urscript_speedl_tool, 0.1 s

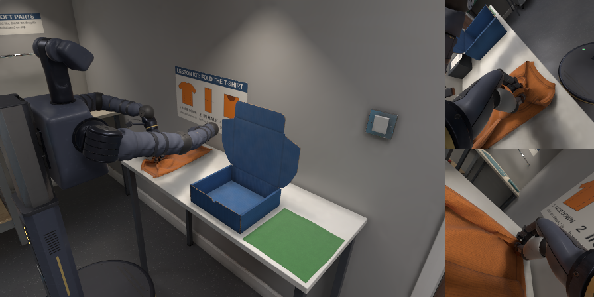R -157 704 1496, -16 90 40, -65 -40 64, 0, tips 17 47 121, 22 60 126, 4 55 124, -13 52 121, -28 53 110. L -315 685 1277, -10 99 10, -67 -14 73, 0, tips 18 -45 121, 23 -61 126, 5 -59 125, -12 -53 122, -27 -55 109. Base. Camera 1549, 1 44 90, 100 -1 0

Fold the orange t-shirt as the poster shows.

speedl(in_tool([0.003, -0.007, 0.018, 0.04, -0.02, 0.03]), a=5) # right
rq_move(255) # right
set_thumb([0.000, 0.000, 0.000]) # right
set_index([0.000, 0.000, 0.000]) # right
set_middle([0.000, 0.000, 0.000]) # right
set_ring([0.000, 0.000, 0.000]) # right
set_little([0.000, 0.000, 0.000]) # right
speedl(in_tool([-0.002, -0.010, 0.030, 0.08, -0.05, -0.01]), a=5) # left
rq_move(255) # left
set_thumb([0.000, 0.000, 0.000]) # left
set_index([0.000, 0.000, 0.000]) # left
set_middle([0.000, 0.000, 0.000]) # left
set_ring([0.000, 0.000, 0.000]) # left
set_little([0.000, 0.000, 0.000]) # left
set_base([0.000, 0.000, 0.00])
